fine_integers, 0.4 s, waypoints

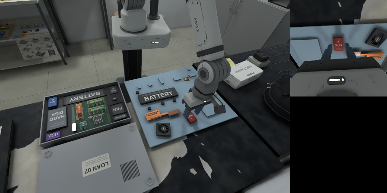R 651 168 49, 0 0 -100, 23 -97 0, 44. Base. Camera 942 -93 536, -64 13 -76, 17 99 3
65098,16806,4857,31195,3650,30,4360,0,0,0

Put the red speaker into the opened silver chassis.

65054,16798,3422,31195,3651,30,4360,3,0,-14
